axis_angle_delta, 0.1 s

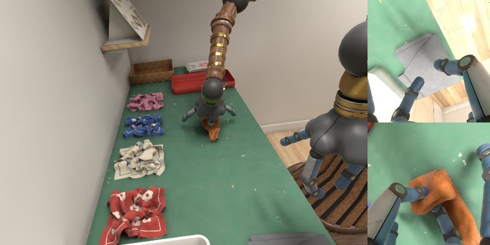R 659 -93 50, -1 -63 -78, 2 78 -63, 5, tips 0 -15 178, 118 0 176, -1 10 175, -118 0 176. L 502 555 238, 0 0 -100, -97 -24 0, 35, tips 0 27 179, 146 0 157, 0 -27 179, -146 0 158. Base. Camera 788 893 644, -1 -85 -52, -99 7 -10

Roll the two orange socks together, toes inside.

right position: 0.1 0.5 -0.2; rotation: 1.00 -0.01 -0.01 8.1; gripper: 3.8; thumb: 0.0 -1.7 0.1; index: 2.1 0.0 -1.3; middle: 0.1 2.1 0.4; ring: -2.4 0.0 -1.5
left position: 0.0 -0.1 0.0; gripper: 3.5; thumb: 0.0 0.0 0.0; index: 0.0 0.0 0.0; middle: 0.0 0.0 0.0; ring: 0.0 0.0 0.0
base: 0.0 0.0 0.0
